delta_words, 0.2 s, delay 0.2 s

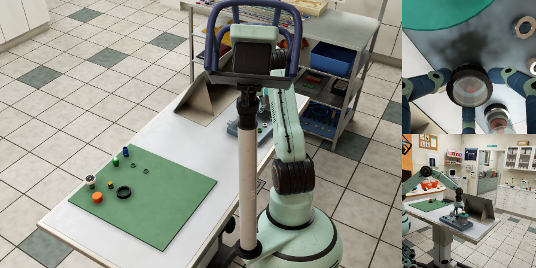R 231 1151 1545, 2 100 1, -14 1 -99, 50, tips 0 -32 146, 29 17 146, -29 16 146. Base. Camera 1225, 0 64 76, 100 0 0

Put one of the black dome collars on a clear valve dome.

R down 3 tipright 1 close 15t500511497i485493495m515492495 B500500500
